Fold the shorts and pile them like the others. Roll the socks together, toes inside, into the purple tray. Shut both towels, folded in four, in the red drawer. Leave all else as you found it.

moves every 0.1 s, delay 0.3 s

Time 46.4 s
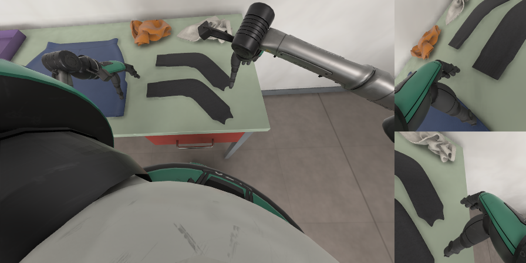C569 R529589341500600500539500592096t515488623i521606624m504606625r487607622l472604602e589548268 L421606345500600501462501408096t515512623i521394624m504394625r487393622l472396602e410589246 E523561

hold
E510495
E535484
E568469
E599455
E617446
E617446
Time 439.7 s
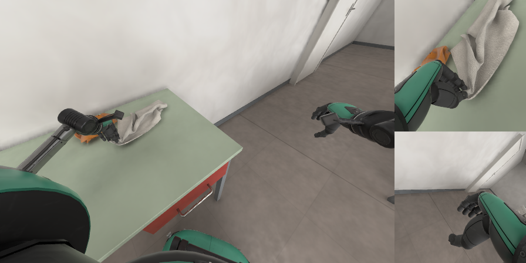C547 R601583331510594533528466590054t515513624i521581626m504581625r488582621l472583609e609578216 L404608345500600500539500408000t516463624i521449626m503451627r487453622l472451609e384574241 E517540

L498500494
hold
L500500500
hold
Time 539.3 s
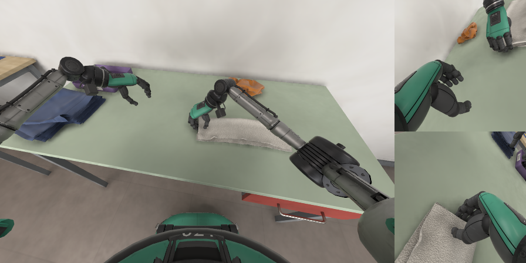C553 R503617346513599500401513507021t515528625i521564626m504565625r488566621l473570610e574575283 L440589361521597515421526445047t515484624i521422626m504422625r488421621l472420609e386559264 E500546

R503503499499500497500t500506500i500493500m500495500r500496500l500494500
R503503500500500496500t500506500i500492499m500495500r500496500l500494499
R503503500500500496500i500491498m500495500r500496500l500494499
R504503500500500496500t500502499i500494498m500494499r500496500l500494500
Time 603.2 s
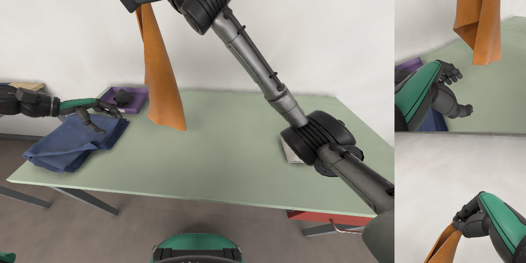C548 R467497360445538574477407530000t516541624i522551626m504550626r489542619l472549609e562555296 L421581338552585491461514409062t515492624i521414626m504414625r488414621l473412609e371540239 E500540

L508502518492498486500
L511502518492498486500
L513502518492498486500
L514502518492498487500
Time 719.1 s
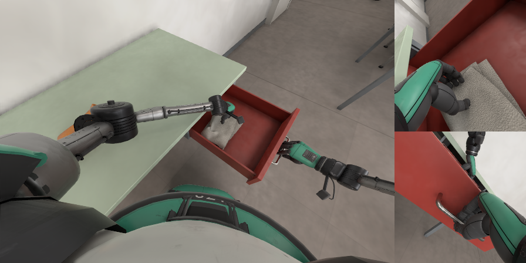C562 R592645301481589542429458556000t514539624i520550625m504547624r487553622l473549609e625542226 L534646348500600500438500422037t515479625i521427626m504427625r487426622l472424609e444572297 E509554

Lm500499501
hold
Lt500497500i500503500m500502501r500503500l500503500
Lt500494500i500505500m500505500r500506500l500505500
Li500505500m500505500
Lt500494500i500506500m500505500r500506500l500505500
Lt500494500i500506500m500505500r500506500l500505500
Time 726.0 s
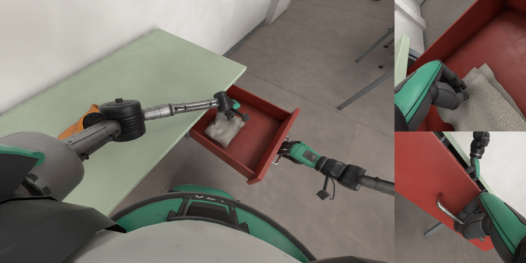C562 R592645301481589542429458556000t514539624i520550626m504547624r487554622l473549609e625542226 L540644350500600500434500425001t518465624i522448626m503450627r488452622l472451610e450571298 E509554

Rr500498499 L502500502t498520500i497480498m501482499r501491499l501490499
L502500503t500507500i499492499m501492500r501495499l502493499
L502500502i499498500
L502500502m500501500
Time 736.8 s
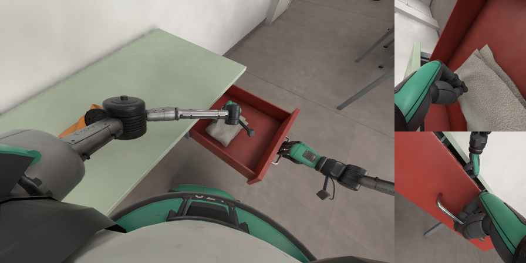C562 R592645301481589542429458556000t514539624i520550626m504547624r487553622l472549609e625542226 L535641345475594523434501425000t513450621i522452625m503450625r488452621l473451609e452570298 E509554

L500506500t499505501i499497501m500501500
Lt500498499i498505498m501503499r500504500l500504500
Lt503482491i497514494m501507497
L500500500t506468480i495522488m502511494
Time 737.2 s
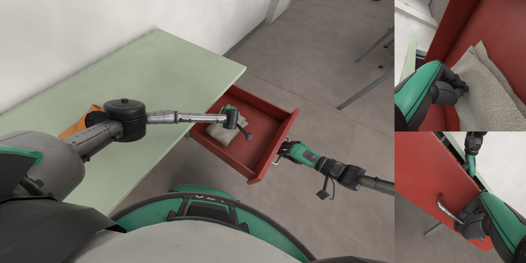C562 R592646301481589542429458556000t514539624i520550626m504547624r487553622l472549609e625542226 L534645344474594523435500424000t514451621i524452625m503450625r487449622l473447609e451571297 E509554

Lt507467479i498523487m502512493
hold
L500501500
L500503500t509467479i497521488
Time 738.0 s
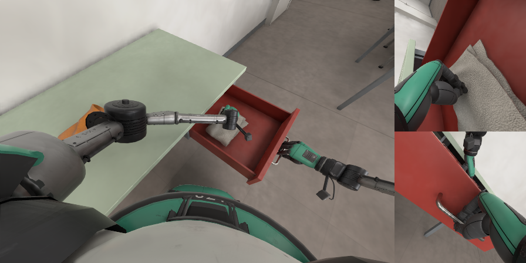C562 R592646301481589542429458556000t514539624i520550626m504547624r487553622l472549609e625542226 L534646344474594523435500424000t513449621i521455624m504449626r487453622l473451609e451572297 E509554

L500501500
hold
hold
hold
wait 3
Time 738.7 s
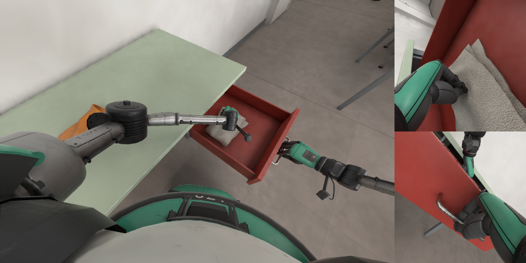C562 R592646301481589542429458556000t514539624i520550625m504547624r487553622l472549609e625542226 L534647344474594523435500424000t513449621i521455624m504449626r487453622l473451609e452572297 E509554

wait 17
L499501501
L497501502
L495501504
L493501506
L492501506
L492501506
L492501506
L492501507
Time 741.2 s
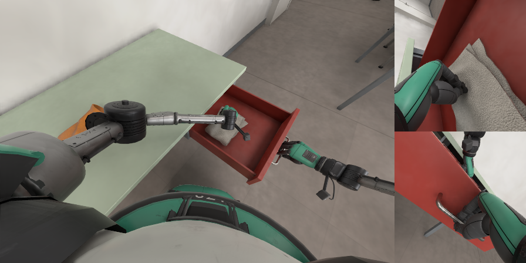C562 R592646301481589542429458556000t514539624i520550626m504547624r487553622l472549609e625542227 L533647345475594523435500424000t513449621i521455624m504449626r487453622l473451609e451572297 E509554

L492501506
L492501506
L493501505
L493501505
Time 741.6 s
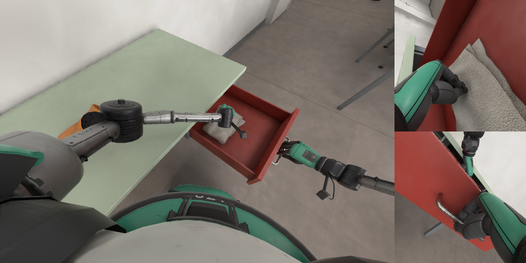C562 R592646301481589542429458556000t514539624i520550626m504547624r487553622l472549609e625542226 L530647347475594523434501424000t513449621i521455624m504449626r487453622l473451609e448572297 E509554

L494501504
L496501504
L498501502
hold
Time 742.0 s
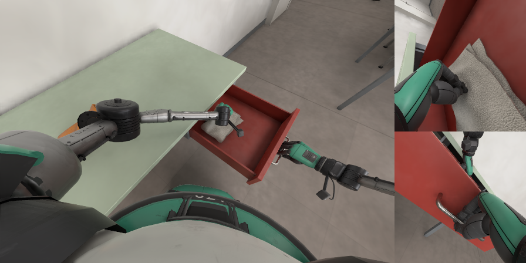C562 R592646301481589542429458556000t514539624i520550626m504547624r487553622l472549609e625542226 L527647350475594523434501424000t513449621i521455624m504449626r487453622l473451609e446571298 E509554

hold
hold
L501492499
L503482498t506477486i498514493m501507495r499495501l498495501e497492506
L506470496499499499500t503504499i500492501m500488501r499481502l496483502e495488509
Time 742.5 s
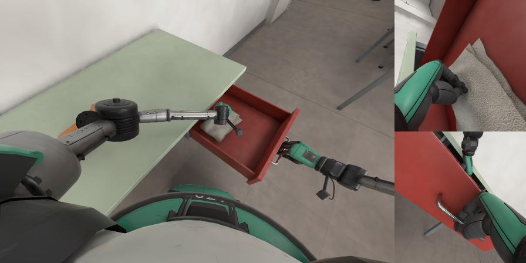C562 R592646301481589542429458556000t514539624i520550626m504547624r487553622l472549609e625542226 L526647351475594523434501424000t513449621i521455624m504449626r487453622l473451609e446571298 E509554

L507462493498499498500t503531504i502470502m499478500r499472502l499470501e493487509
L508456488495499495500t503540504i502468502m500475501r501475500l502471499e489487507
L508455484493499493500i500476501m501484500r502487498e487488506
L503456484492499492500i498488499m501489499r501491498l502493498e483488506
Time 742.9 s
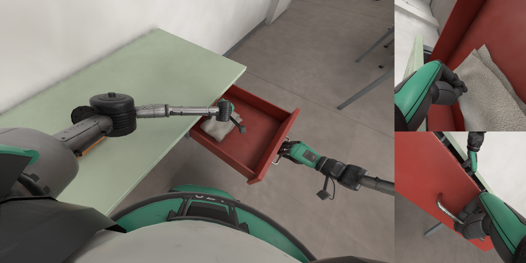C562 R592645300481589542429458556000t514539624i520550625m504547624r487553622l472549609e625541226 L528638349475594522435501424000t512449620i521452624m503443625r486440623l470439611e445568300 E509554

L497458484493499492500
L490459485494499493500
L485462483494499494500m500499500
L479464481494499495500i500499500
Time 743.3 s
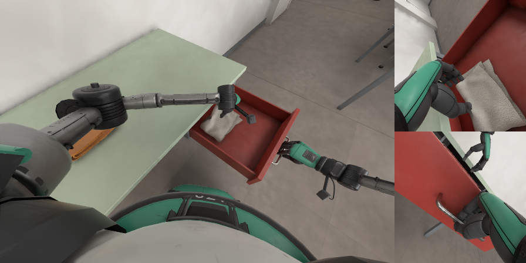C562 R592645301481589542429458556000t514539624i520550625m504547624r487553622l472549609e625542226 L530620342485598513436500423053t515488624i521420626m504419625r488419622l473416609e439563303 E509554

L475465479495499495500
L473469479496499496500e466488495
L473474481496499496500
L477481486496500497500
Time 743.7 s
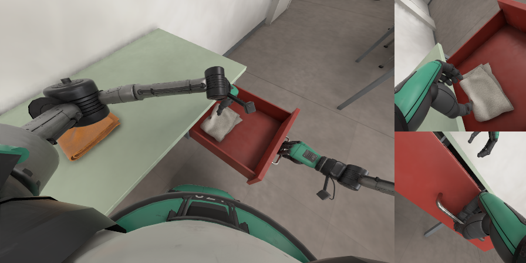C562 R592645300481589542429458556000t514539624i520550625m504547624r487553622l472549609e625541226 L524604334494600506437501423056t515489624i521418625m504417625r488417622l473415609e428560303 E509554

L481487490497500498500
L489493495
hold
hold
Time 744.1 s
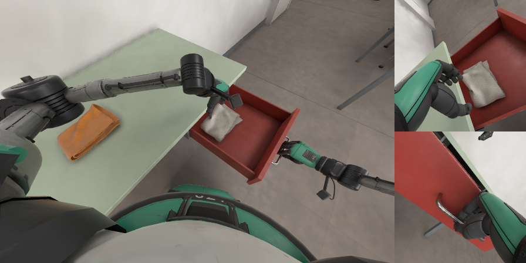C562 R592645300481589542429458556000t514539624i520550625m504547624r487553622l472549609e625541226 L514594327500600501437501422056t515489624i521418625m504417625r488417622l473415609e414555300 E509554

hold
hold
R499499502 L492499504
R498499504 L483497510
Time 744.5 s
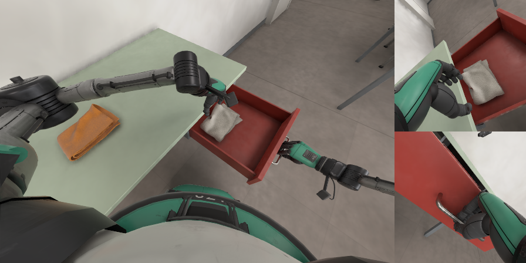C562 R592645300481589542429458556000t514539624i520550625m504547624r487553622l472549609e625541226 L512593326500600501437500422056t515489624i521418625m504417625r488417622l473415609e411555299 E509554

R495499506t503517494i500492497l504499500 L472495515
R493499507e499501508 L465494518
R491499508 L459494519
R491499508r500499500l499500499 L457494519
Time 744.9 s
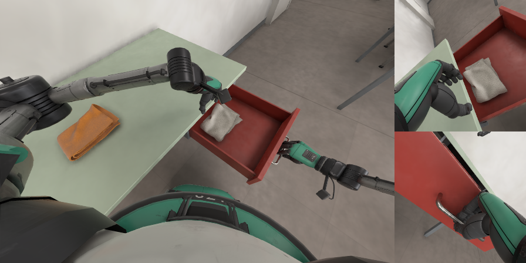C562 R591645301481589542429458557000t514538624i520549625m504547624r487553622l473549609e625541226 L507592329500600501437500422056t515489624i521418625m504417625r488417622l473415609e408554297 E509554

R491499508 L456495516499500500500
R491499508 L456495515
R491499508l498501500 L457496513
R491499508 L457497511
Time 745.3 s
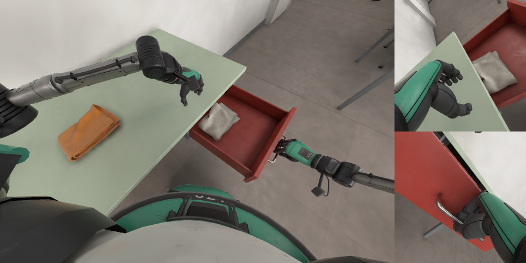C562 R588646303481589542429458557000t515538624i521549625m504546624r487553622l475549609e625542229 L490590337500600501437500422056t515489624i521418625m504417625r488417622l473415609e396549290 E509554

R491499508 L457498509
R491499508500500500500 L457499508
R491499508 L456500506
R491499508 L455500504
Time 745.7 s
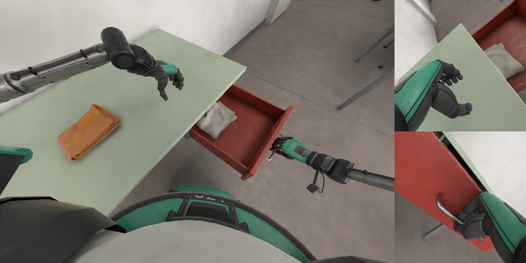C562 R585646306481589542429458557000t515538624i521549625m504546624r487553622l473550609e625543230 L472588342500600500437500422056t515489624i521418625m504417625r488417622l473415609e385543280 E509554

R491499508 L453500502
R491499508 L450500500
R491499508 L449499497
R491499508 L450499495
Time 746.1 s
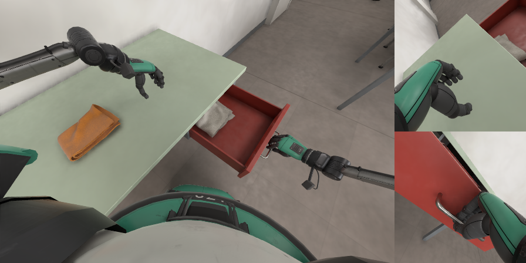C562 R582646309481589542429458557000t515538624i521549625m504546624r487553622l472550609e624544232 L454588344500600500437500422056t515489624i521418625m504417625r488417622l473415609e378537268 E509554

R491499508 L451500493
R491499508 L452501490e494484470
R491499508 L454500486500499499500
R491499508 L457499484
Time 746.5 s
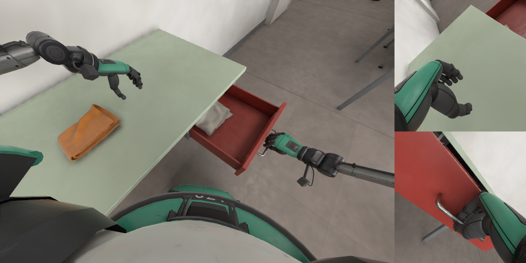C562 R579646311481589542429458557000t515538624i521549625m504546624r487553622l472550609e624545234 L435588343499600500437500422056t515489624i521418625m504417625r488417622l473415609e373529256 E509554

R491499507 L461500480
R491499507 L465501477
R491499507 L468501474
R491499507 L469502472
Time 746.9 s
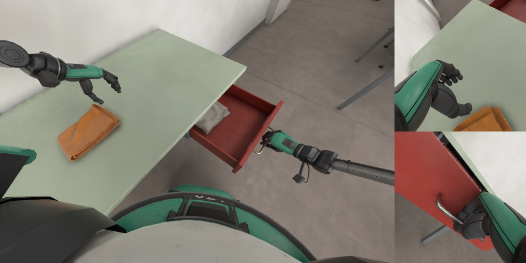C562 R576645314481589542429458557000t515538624i521549625m504546624r487553622l472550609e623546235 L414588336500600501438501422056t515489624i521418625m504417625r488417622l473415609e371522243 E509554

R492499507 L469503470
R492499507 L469505469
R492499507 L468506468
R492499507t503517493m501497498 L469507467
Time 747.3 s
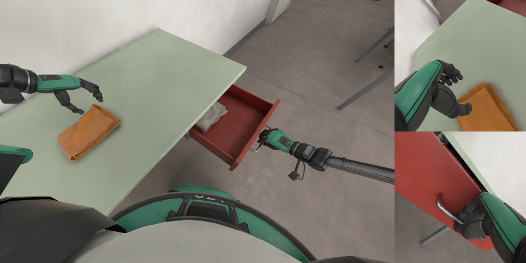C562 R573645316481589542429458557000t515538624i521549625m504546624r487553622l472550609e623547237 L400589325500600501438501422056t515489624i521418625m504417625r488417622l473415609e372516230 E509554

R493499506 L471507468
R493499505 L475507471
R494499505 L480505477
R495499504t503518494m500499500 L486504483
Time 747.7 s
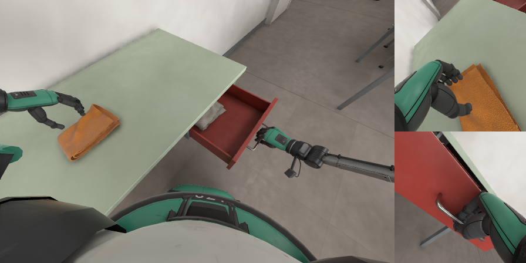C562 R570645318481589542429458557000t515538624i521549625m504546624r487553622l472550609e622548238 L387591312500600501438501422056t515489624i521418625m504417625r488417622l473415609e375514218 E509554

L492502492
hold
L500500500
hold
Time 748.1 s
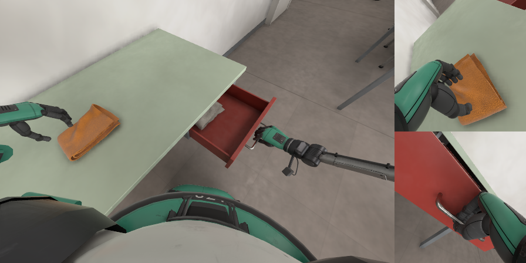C562 R569645319481589542429458557000t515538624i521549625m505546624r487553622l472550609e621549239 L380593303500600501438501422056t515489624i521418625m504417625r488417622l473415609e378514210 E509554

hold
L501504500
L502509500
L502515500
L502519500
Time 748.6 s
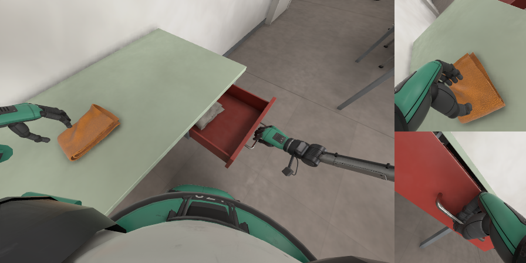C562 R569645319481589542429458557000t515538624i521549625m505546624r487553622l472550609e621549239 L379594302500600500438500422056t515489624i521418625m504417625r488417622l473415609e378514210 E509554

L503520501
L503518501
L502514500
L501510500
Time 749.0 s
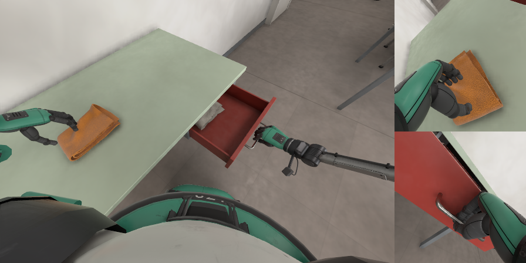C562 R569645319481589542429458557000t515538624i521549625m505546624r487553622l472550609e621549239 L381600302500600500438500422056t515489624i521418625m504417625r488417622l473415609e377516211 E509554

L501506500
hold
hold
hold
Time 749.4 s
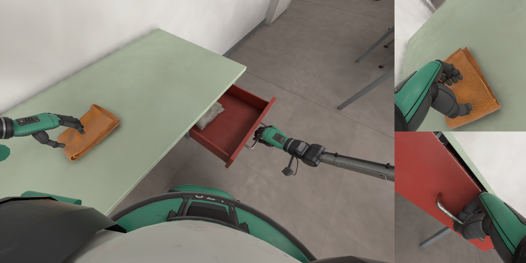C562 R569645319481589542429458557000t515538624i521549625m505546624r487553622l472550609e621549239 L381606302500600500438500422056t515489624i521418625m504417625r488417622l473415609e376517213 E509554

L500503500
L500508500
L500510500
L500510500
L500510500
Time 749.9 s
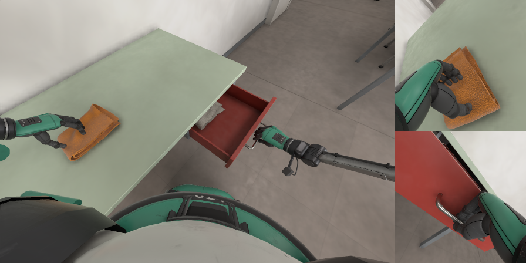C562 R569645319481589542429458557000t515538624i521549625m505546624r487553622l472550609e621549239 L382607303500600500438500422056t515489624i521418625m504417625r488417622l473415609e375518214 E509554

L500509500
hold
hold
L499502500
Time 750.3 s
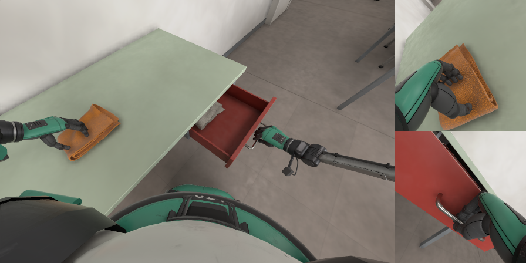C562 R569645319481589542429458557000t515538624i521549625m505546624r487553622l472550609e621549239 L382611303500600500438500422056t515489624i521418625m504417625r488417622l473415609e375519215 E509554

hold
Lt500497500i500503500m500503500r500503500l500503500
Lt500495500i500505500m500505500r500505500l500505500
Lt500495500r500505500l500505500
Lt500495500i500505500m500505500r500505500l500505500
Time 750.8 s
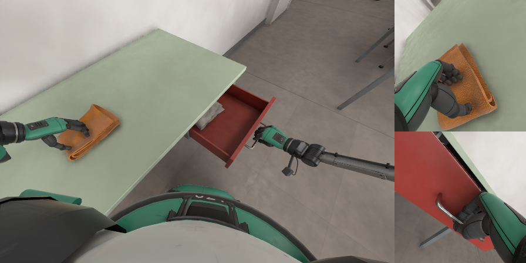C562 R569645319481589542429458557000t515538624i521549625m505546624r487553622l472550609e621549240 L381612303500600501438501422056t515489624i521418625m504417625r488417622l473416609e374520216 E509554

Lt500496500i500505500m500505500r500505500l500505500
Lt500496500i500505500m500505500r500505500l500505500
Lt500496500i500505500m500505500r500505500l500505500
Lt500496500i500505500m500505500r500505500l500505500
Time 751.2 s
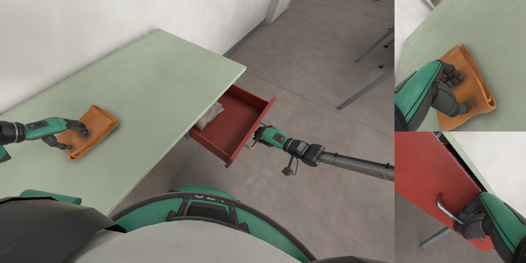C562 R569645319481589542429458557000t515538624i521549625m505546624r487553622l472550609e621549239 L381612303500600501438501422047t515485624i521422625m504422625r488423622l473422609e374520216 E509554

Lt500495500i500506500m500505500r500505500l500505500
Lt500495500i500506500m500505500r500506500l500505500
Lt500495500i500506500m500504500r500506500l500505500
Lt500494500i500506500m500504500r500506500l500505500
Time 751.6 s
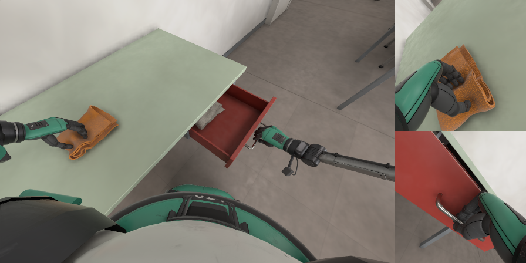C562 R569645319481589542429458557000t515538624i521549625m505546624r487553622l472550609e621549239 L381612303500600501438501422040t515482624i521427626m504428625r488429622l473429609e374520216 E509554

Lt500494500i500507500m500504501r500506500l500505500
Lt500493500i500507500m500504501r500506499l500505500
Lt500493499i500508499m500505500r500507499l500505500
Lt500492499i500509499m500506499r500506499l500505500
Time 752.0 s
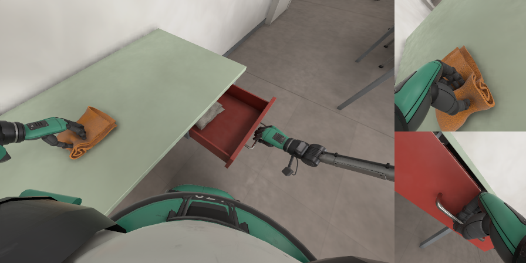C562 R569645319481589542429458557000t515538624i521549625m505546624r487553622l472550609e621549239 L381612303500600501438501422031t515479625i521433626m504433625r487436622l473435609e374520216 E509554

Lt500496499i500508499m500506500r500505500l500505500
Li500503499m500505500r500505500l500505500
Lm500505500r500506500l500505500
Lm500506499r500506499l500505500
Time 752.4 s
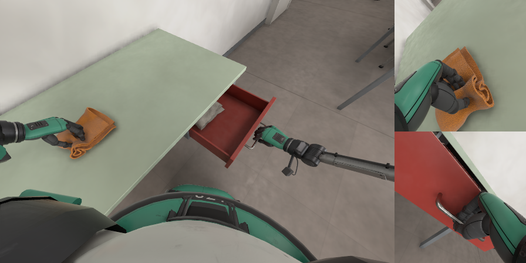C562 R569645319481589542429458557000t515538624i521549625m505546624r487553622l472550609e621549239 L381612303500600501438501422022t514477625i521439626m504439625r487442622l473442609e374520216 E509554

Lm500506500r500507499l500505500
Lm500506500r500506499
Lt502479495i500509497m501505497r501500499l500497500
Lt504462487i499518493m501510494r501499499l500497500
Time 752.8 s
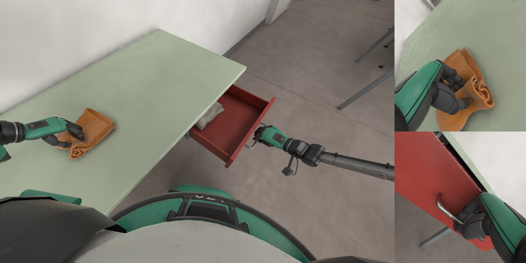C562 R569645319481589542429458557000t515538624i521549625m505546624r487553622l472550609e621549239 L381612303500600501438501422021t514478625i521440626m504443626r487447622l472448609e374520216 E509554

Lt506452477i499524489m501513492r501500500
Lt506456479
L500502499t506458478m501514493r500503500l500501500
Lt506457478i500523490m501515493r500504499l500502500
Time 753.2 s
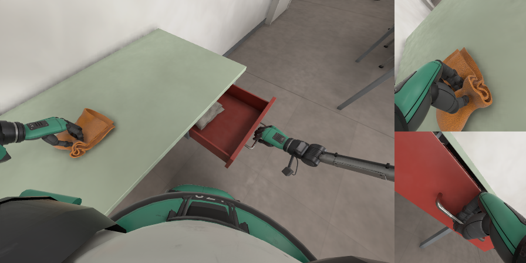C562 R569645319481589542429458557000t515538624i521549625m505546624r487553622l472550609e621549239 L381612303500600501438501422013t515472624i521444625m504445625r487448622l472448609e374520216 E509554

Lm500516493r500505499l500503500
L500503500t506456478i500524489r501508496l500503500
Lt507455477i499525488m501517492r502508496
Lt507454476i499525488r502507497
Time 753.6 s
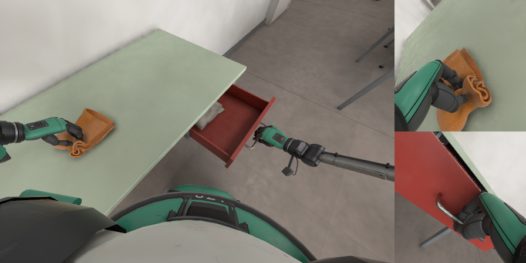C562 R569645319481589542429458557000t515538624i521549625m505546624r487553622l472550609e621549239 L381612303500600501438501422009t514469624i520445625m506445626r487448623l472448609e374520216 E509554

Lm503516493
Li498525488
Lt505453475m500516492
L499504499t506452475i498526487m503516492
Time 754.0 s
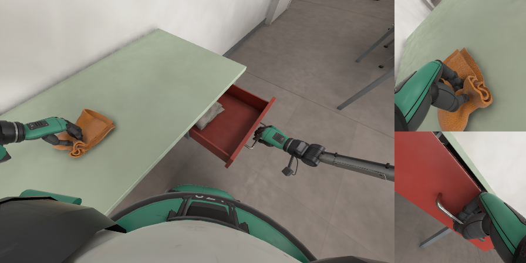C562 R569645319481589542429458557000t515538624i521549625m505546624r487553622l472550609e621549240 L381612303500600501438501422008t516470625i521447625m507447626r488452621l472451609e374520216 E509554

hold
Lt506451475m503516492
Li498526487
Lt506450474
hold
L500505498i497526486m502517491
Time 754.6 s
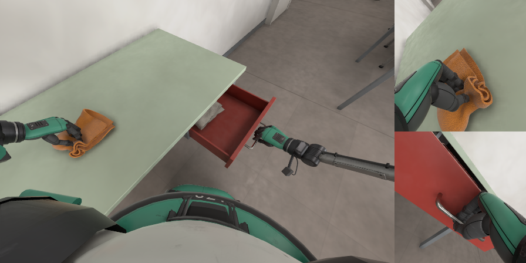C562 R568645319481589542429458557000t515538624i521549625m505546624r487553622l472550609e621549240 L381612303500600501438501422007t516471625i521448626m503449626r488453621l472451609e374520216 E509554

hold
hold
Lt505449473
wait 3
L499502498i497526486
L499498498
L499492499
L500486499
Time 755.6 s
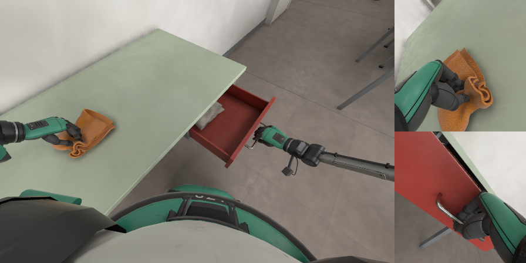C562 R568645319481589542429458557000t515538624i521549625m505546624r487553622l472550609e621549240 L381612303500600501438501422007t516471625i521449626m503449627r488453621l472451609e374520216 E509554

L500482500
L500481500
L499482500
L500484500
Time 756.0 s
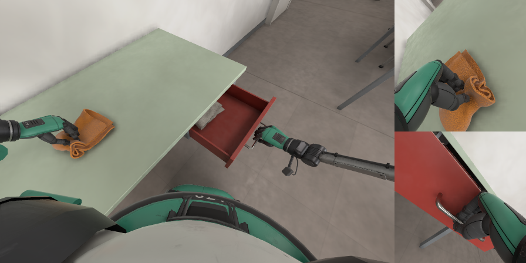C562 R569645319481589542429458557000t515538624i521549625m505546624r487553622l472550609e622549239 L381608302500600501438500422007t516471626i521449626m503449627r488454621l472451609e375518214 E509554

L500488500
L500491500
hold
hold
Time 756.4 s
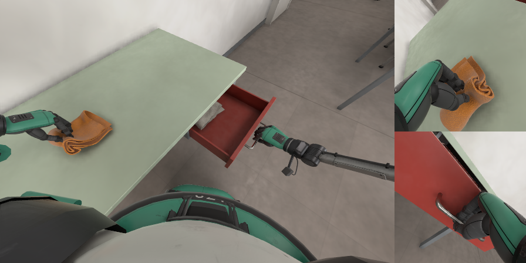C562 R569645319481589542429458557000t515538624i521549625m505546624r487553622l472550609e621549239 L381602302500600500438500422007t516471626i521449626m503449627r488454621l472451609e377516212 E509554

hold
hold
L500492501
L500483501
L501474502
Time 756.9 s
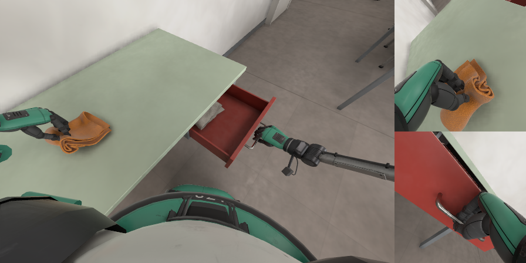C562 R569645319481589542429458557000t515538624i521549625m505546624r487553622l472550609e621549239 L382599302500600500438500422007t516471626i521449626m503449627r488454621l472451609e377515211 E509554

L503469504
L505467506
L506467508
L510468512
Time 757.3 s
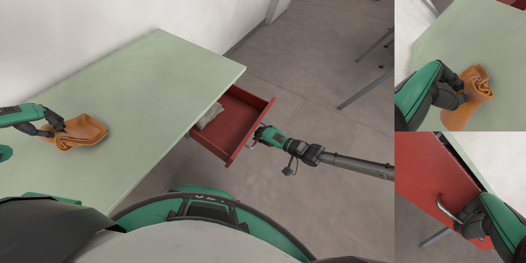C562 R569645319481589542429458557000t515538624i521549625m505546624r487553622l472550609e621549239 L382592303500600500438500422007t516471626i521449626m503449627r488454621l472451609e378514209 E509554

L514470516
L518475520
L520481523
L522489524501500499500
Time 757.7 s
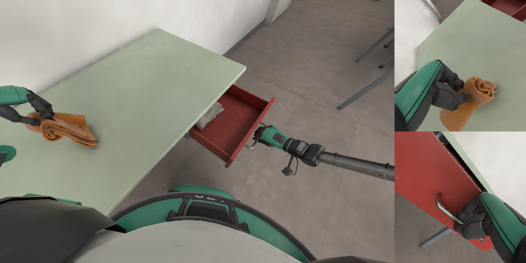C562 R569645319481589542429458557000t515538624i521549625m505546624r487553622l472550609e621549240 L385579306500600500438500422007t516471626i521449626m503449627r488454621l472451609e379511209 E509554

L523495524502500498500
L524497525502500498500
L525498525502500498500
L523498525503500498500
